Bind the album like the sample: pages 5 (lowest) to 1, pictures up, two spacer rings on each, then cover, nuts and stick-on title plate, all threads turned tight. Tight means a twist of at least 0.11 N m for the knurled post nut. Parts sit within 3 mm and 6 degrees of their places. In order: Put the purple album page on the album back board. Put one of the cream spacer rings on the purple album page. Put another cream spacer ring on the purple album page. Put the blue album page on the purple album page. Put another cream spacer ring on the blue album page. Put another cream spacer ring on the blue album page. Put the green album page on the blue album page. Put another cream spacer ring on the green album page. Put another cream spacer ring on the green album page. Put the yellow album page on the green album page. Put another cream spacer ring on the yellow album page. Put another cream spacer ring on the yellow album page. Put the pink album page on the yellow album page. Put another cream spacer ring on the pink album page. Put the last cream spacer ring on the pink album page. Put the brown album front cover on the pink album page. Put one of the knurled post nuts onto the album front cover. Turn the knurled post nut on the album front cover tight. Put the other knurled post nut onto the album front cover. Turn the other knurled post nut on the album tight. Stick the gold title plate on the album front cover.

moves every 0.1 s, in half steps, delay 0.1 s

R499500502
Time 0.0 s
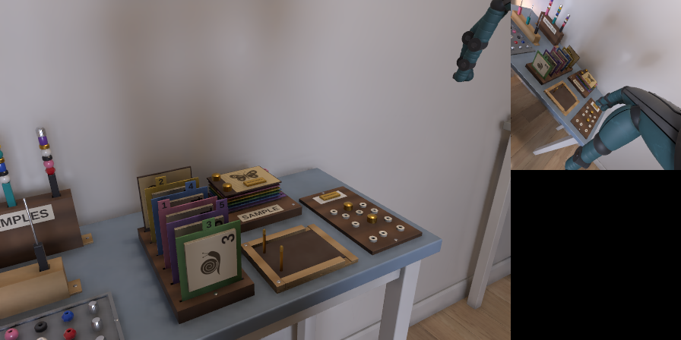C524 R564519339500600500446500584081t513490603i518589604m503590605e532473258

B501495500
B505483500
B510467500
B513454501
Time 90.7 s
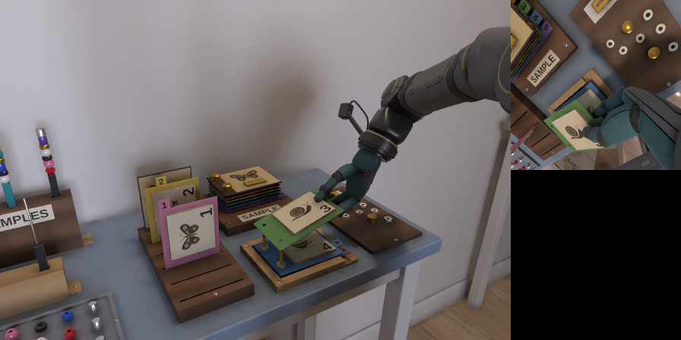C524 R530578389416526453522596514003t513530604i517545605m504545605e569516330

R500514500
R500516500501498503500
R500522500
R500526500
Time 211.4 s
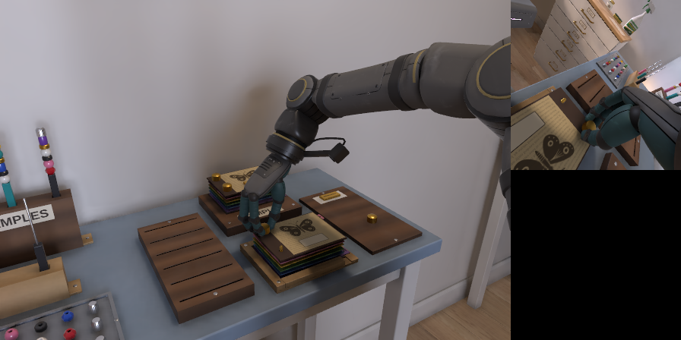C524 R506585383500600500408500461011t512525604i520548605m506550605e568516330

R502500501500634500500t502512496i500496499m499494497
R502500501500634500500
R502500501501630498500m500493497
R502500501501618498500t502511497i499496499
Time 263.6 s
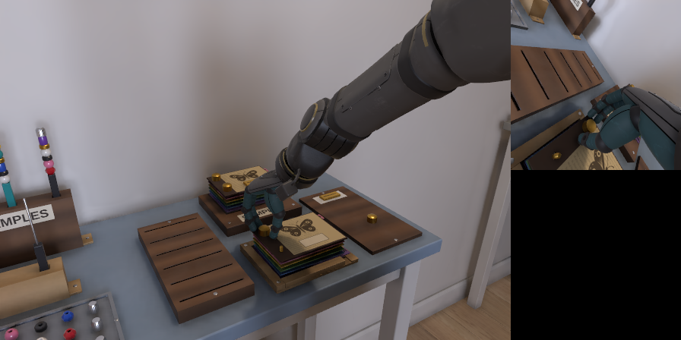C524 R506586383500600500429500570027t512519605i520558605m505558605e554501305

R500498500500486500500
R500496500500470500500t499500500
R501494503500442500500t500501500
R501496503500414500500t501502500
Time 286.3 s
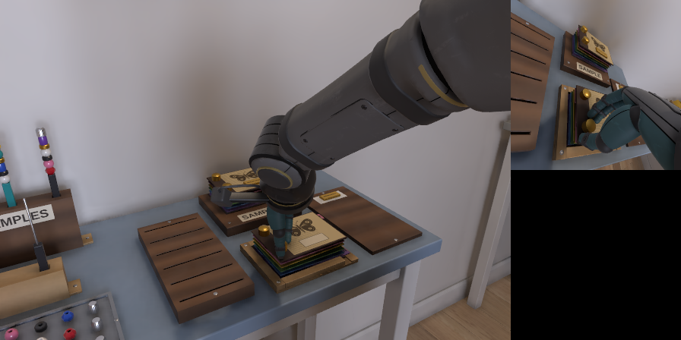C524 R512586371500600499499501600025t513520604i520558605m506558606e553500287

R501498503500422500500
R502498504500426500500e530500516
R503500502502428501500
R501498503502426501500
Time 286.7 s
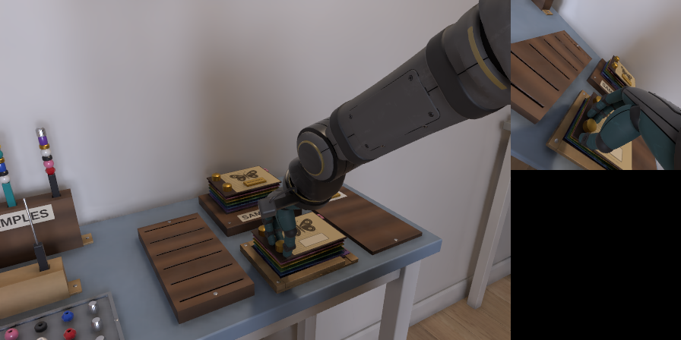C524 R512586371501600499456501590025t513520604i520558605m506558606e557500289

R501498503501422503500e524506536
R498498503499406502500
R501498503499388502500
R499498502501374503500
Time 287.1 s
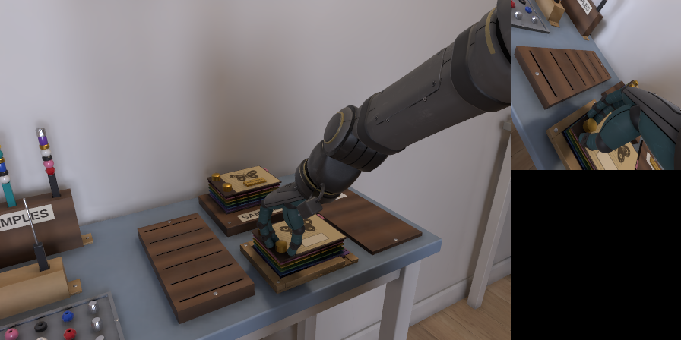C524 R512586371501600499420501560025t513520604i520558605m506558606e561501296

R501498503501368503500
R502500501501366503500
R502500501500366500500
R502500501500366500500
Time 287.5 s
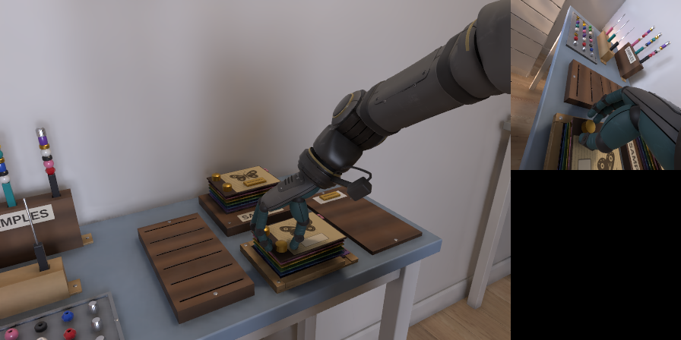C524 R512585372500600500401500489025t513520604i520558605m506558606e563509312

R502500501498368499500t500503500i500498500m500497500
R502502501498368499500t500506500i500495500m500494500
R502500501498370499500
R502500501500388500500t500505500i500495500m500494500
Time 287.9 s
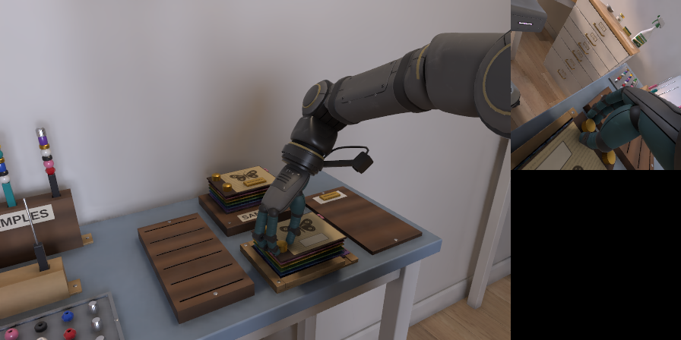C524 R512586372500600500436500423018t513524605i520555605m506555606e558522326

R501498498500410500500t500504500i500495500m500494500
R501500498500444500500t500504500i500499500m500496500
Rt500502500i499499500m500498499
Rt500507498i499498499m500498498
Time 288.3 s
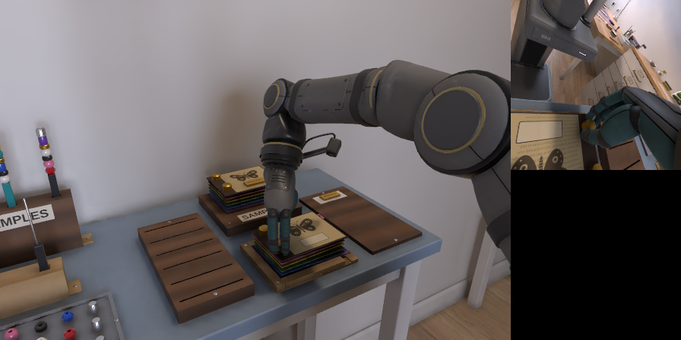C524 R512586372500600500481500402012t513526605i520552606m506550606e552529330

Rt500510496i499495498m499496497
hold
R500498500t500509497
Rt500507498i500497499m500497499
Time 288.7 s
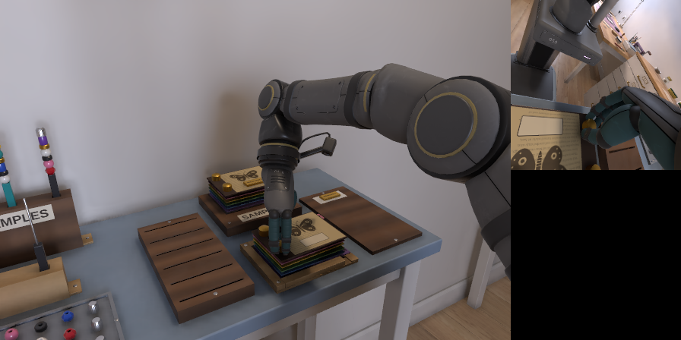C524 R512586372500600500481500402010t513528604i520551605m505550605e552529330

hold
R500498500500504500500
R500498500500516500500
R500498500500538500500
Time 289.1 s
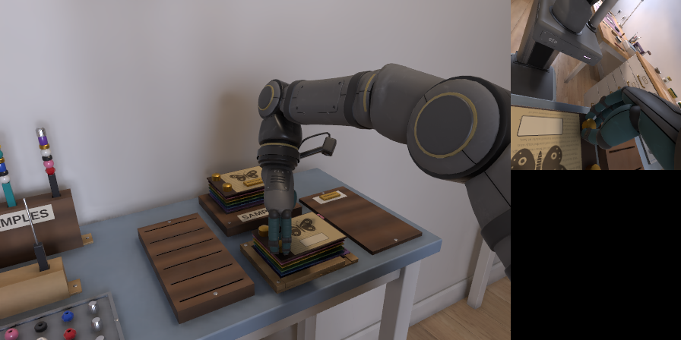C524 R512586372500600500480500402011t513527604i520551605m505550605e552529330

R502498501500572500500
R502498501500602500500
R503498499500624500500
R501498498500632500500
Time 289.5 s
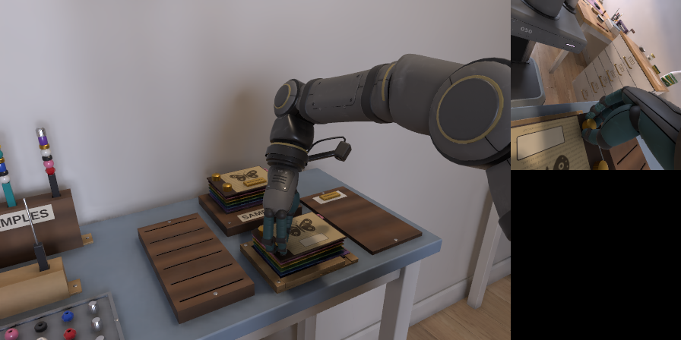C524 R512586372500600500443500418010t512528604i521551605m505550605e559521325

R501498498500634500500t501508498
R500498500500632500500t501509497i499496499m500496498
R500498500500632500500t502510497
R500498500500632500500t502511497m500495498
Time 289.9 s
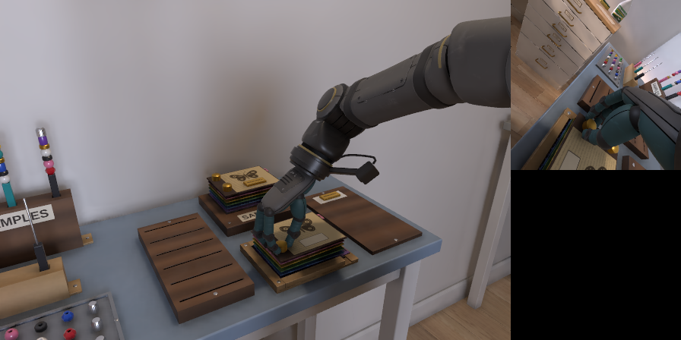C524 R512586372500600500402500480010t512528604i520550605m505550605e563508310

R500498500500634500500
R502498501502630501500i499496499
R502498501503614499500
R502500501503596499500
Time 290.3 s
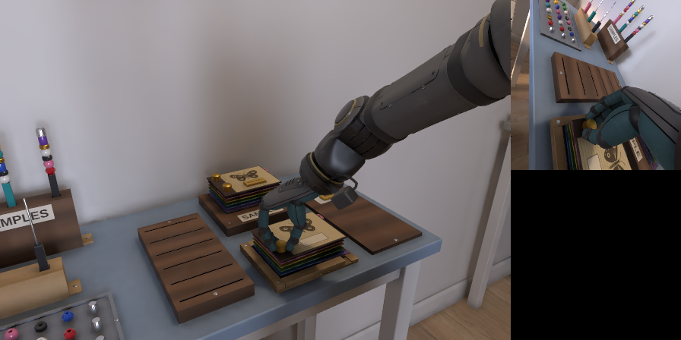C524 R513586372500600499415501553010t512528604i520551605m505550605e561501295

R499498502501582498500
R499498502500578500500t502507498m500496499e476494467
R497498501500574500500t502506498i499496499
R497498501501574503500
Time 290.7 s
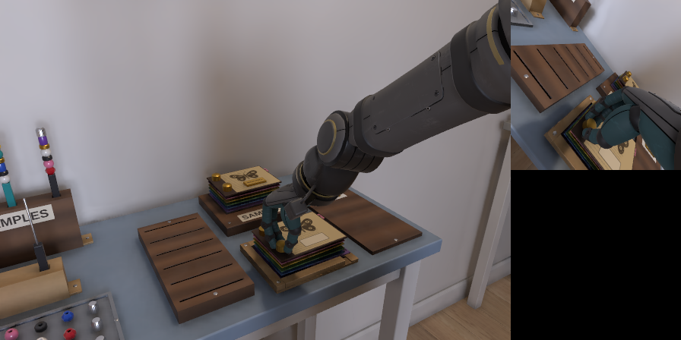C524 R513586371501600499449501586010t512528604i521551605m505550605e557500289

R499498502502576501500t502508498e468502486
R501498503500590500500t502509497
R501498503501604498500m500496498
R499498504503620499500t501510497i498495498
